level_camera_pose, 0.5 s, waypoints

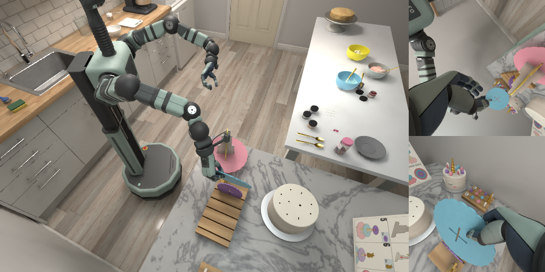R 40 711 370, 52 85 10, -26 26 -93, 0, tips 15 33 105, 20 44 106, 4 42 104, -10 40 103. L 22 666 845, 48 38 -79, 88 -19 44, 19, tips 13 -23 105, 18 -55 105, 4 -55 105, -11 -56 102. Base. Camera 1024, -3 79 62, 100 3 0
R510678342552585510474526407000t500500500i500500500m500500500r500500500 L505667461548538421588481544019t500500500i500500500m500500500r500500500 B500500500

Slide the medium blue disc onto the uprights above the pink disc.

R512664363558564549487567427000t499525488i496485493m500498499r500497498 L506667462548538421588481544020
